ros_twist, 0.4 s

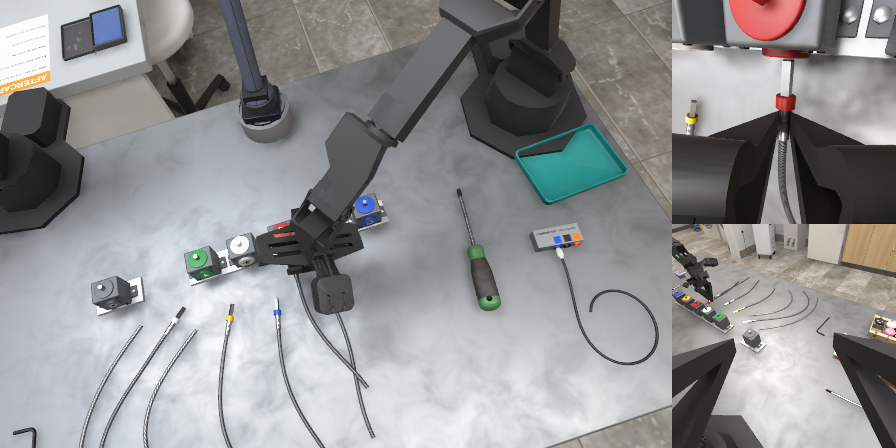R 218 -543 325, 60 66 -44, 74 -67 0, 66. L 324 39 36, 7 -39 -92, -17 90 -39, 7. Camera 573 150 721, -42 -5 -90, 11 99 -11

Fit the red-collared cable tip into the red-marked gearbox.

right_twist: {linear: {x: 0.000, y: 0.000, z: 0.000}, angular: {x: 0.00, y: 0.00, z: 0.00}}
right_gripper: {position: 0.066}
left_twist: {linear: {x: -0.002, y: -0.004, z: 0.006}, angular: {x: -0.02, y: -0.01, z: 0.02}}
left_gripper: {position: 0.000}
